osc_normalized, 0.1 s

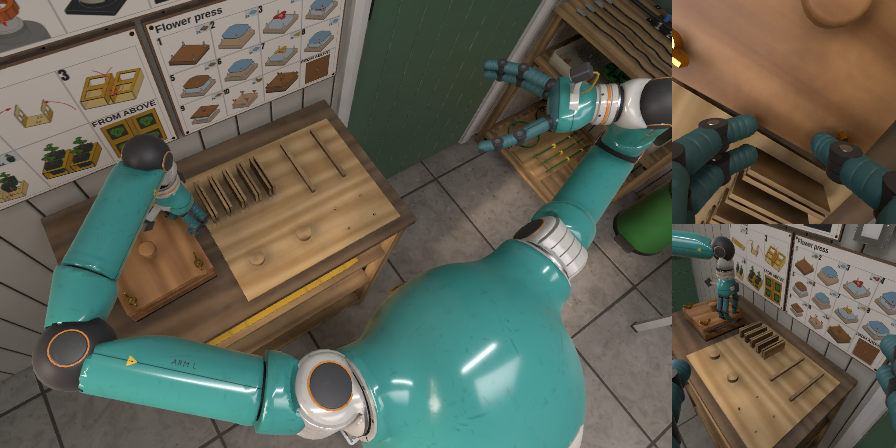R 317 -218 390, 66 67 -34, 74 -65 15, 126, tips 0 -75 146, 12 74 147, -12 74 147. L 537 285 85, 1 -2 -100, 85 52 0, 36, tips 0 27 146, 12 -26 146, -12 -26 146. Base. Camera 82 292 892, 32 -31 -89, -53 -84 10

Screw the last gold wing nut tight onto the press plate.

[0.000, 0.000, 0.000, 0.000, 0.000, 0.000, -1.00, 0.000, 0.000, 0.000, 0.000, 0.000, 0.000, 0.000, 0.000, 0.000, 0.076, 0.032, 0.001, 0.000, 0.000, 0.000, 0.44, 0.000, 0.000, 0.000, 0.000, 0.000, 0.000, 0.000, 0.000, 0.000, 0.000, 0.000, 0.000]
